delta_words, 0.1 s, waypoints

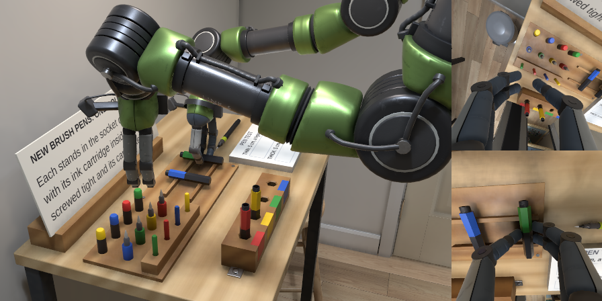R -48 560 1022, 0 100 0, 30 0 96, 14, tips 0 -15 145, 12 15 146, -12 15 146. L -124 413 699, 0 100 0, -1 0 100, 18, tips 0 18 146, 12 -17 147, -12 -17 147. Base. Camera 585, 0 47 88, 100 -1 0

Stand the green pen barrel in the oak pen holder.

R up 4 close 14t500509497i500493497m500493498 L right 0 close 1t500500500i500500500m500500500 B499500500
